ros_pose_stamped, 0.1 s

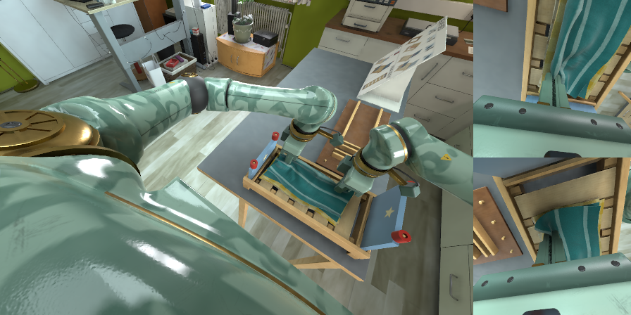R 437 -77 90, 0 0 -100, -100 -1 0, 2. L 438 88 92, 0 0 -100, -100 -2 0, 3. Base. Head 37 56. Camera 97 43 544, 44 34 -83, 60 -80 0
right_pose: {position: {x: 0.4374, y: -0.0771, z: 0.0904}, orientation: {x: 0.711, y: -0.703, z: -0.002, w: 0.002}}
right_gripper: {position: 0.0024}
left_pose: {position: {x: 0.4385, y: 0.0875, z: 0.0923}, orientation: {x: 0.716, y: -0.698, z: -0.002, w: 0.001}}
left_gripper: {position: 0.0025}
base: {forward: 0.0000, left: 0.0000, turn_left: 0.000}
head: {pan: 0.649, tilt: 0.981}

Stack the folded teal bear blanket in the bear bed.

right_pose: {position: {x: 0.4384, y: -0.0773, z: 0.0907}, orientation: {x: 0.711, y: -0.703, z: -0.001, w: 0.002}}
right_gripper: {position: 0.0038}
left_pose: {position: {x: 0.4395, y: 0.0874, z: 0.0926}, orientation: {x: 0.716, y: -0.698, z: -0.004, w: 0.001}}
left_gripper: {position: 0.0037}
base: {forward: 0.0000, left: -0.0001, turn_left: 0.000}
